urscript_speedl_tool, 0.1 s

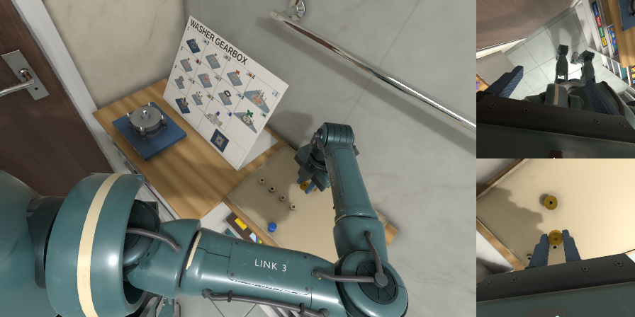R 235 608 345, 0 100 1, 51 1 -86, 25. L -593 226 285, 0 100 0, 100 0 2, 110. Base. Camera 679, 6 82 57, 100 -8 0

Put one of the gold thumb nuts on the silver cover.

speedl(in_tool([-0.149, -0.147, -0.060, 0.01, 0.00, -0.49]), a=5) # right
rq_move(224) # right
speedl(in_tool([0.000, 0.000, 0.000, 0.00, 0.00, 0.00]), a=5) # left
rq_move(0) # left
set_base([0.000, 0.000, 0.00])
